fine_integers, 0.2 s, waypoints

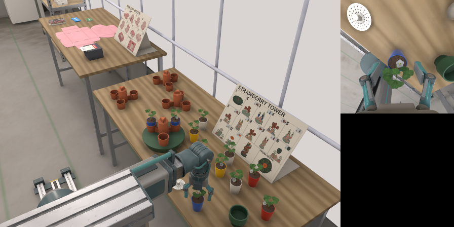R 98 -473 779, 0 0 -100, -66 -75 0, 78. Base. Camera -490 -14 1729, 70 -40 -59, -51 -86 -2
9828,-47321,77932,-29387,11078,5,7765,0,0,0

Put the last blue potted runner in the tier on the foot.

9824,-47304,76516,-29386,11104,-1,4564,0,0,0
